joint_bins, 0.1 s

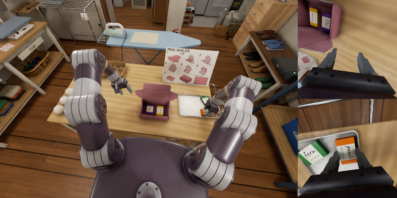R joints 25 62 15 77 0 26 -119, 473 -381 30, 0 0 -100, -100 -6 0, 51. L joints 16 35 30 81 28 39 -32, 490 240 153, 6 -29 -95, -11 95 -30, 65. Torso joints 823. Base. Camera 12 9 845, 53 7 -84, 13 -99 0

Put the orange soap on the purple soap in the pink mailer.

128 133 119 134 128 126 128 128 128 126 134 123 128 128 128 176 130 128 128 128
